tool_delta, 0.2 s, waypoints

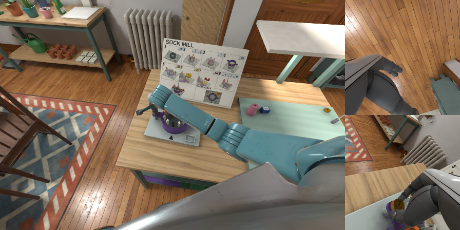R -85 570 439, 0 100 -1, -30 1 95, 11, tips 16 28 124, 15 63 126, 6 45 62. L -248 786 -493, 15 25 -96, 18 -96 -22, 96, tips 15 12 123, 21 -106 124, 4 -106 125. Base. Head -21 54. Camera 1427, 0 81 59, 100 0 0

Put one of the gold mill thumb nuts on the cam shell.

R500500500500500500501t500496500i500504500m500500502 L500500500
